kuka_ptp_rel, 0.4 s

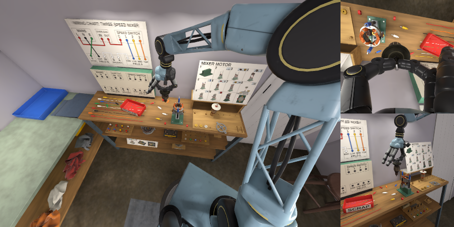R joints -26 28 38 93 -17 60 -52, 469 568 296, 0 9 -100, -50 86 8, 2, tips 0 -15 157, 30 105 172, 0 10 160, -30 99 175. Torso joints 530. Camera 15 243 805, 50 31 -81, 53 -85 0

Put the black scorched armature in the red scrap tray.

PTP_REL {A1 -6.51, A2 4.62, A3 0.40, A4 -2.89, A5 -6.19, A6 -6.02, A7 -1.56}
GRIP(0.0)
